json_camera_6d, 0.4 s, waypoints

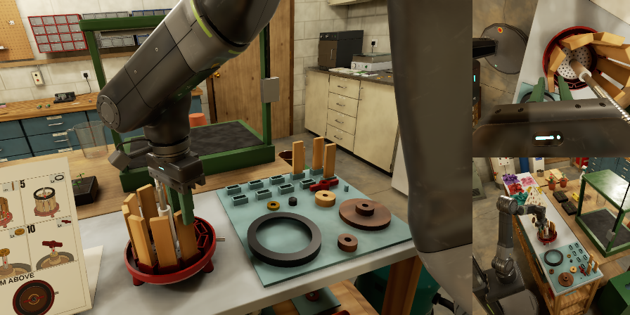R -102 107 537, 7 91 40, -71 -24 66, 26. Base. Camera 471, -7 -91 -41
{"arm": {"position": [-0.102, 0.107, 0.537], "rotation": [-0.702, 0.336, -0.628, -0.708, -0.237, 0.665], "gripper": 0.026}, "base": [0.000, 0.000, 0.000]}

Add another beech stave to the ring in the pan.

{"arm": {"position": [-0.085, 0.062, 0.545], "rotation": [-0.720, 0.330, -0.610, -0.690, -0.248, 0.680], "gripper": 0.034}, "base": [0.000, 0.000, 0.000]}
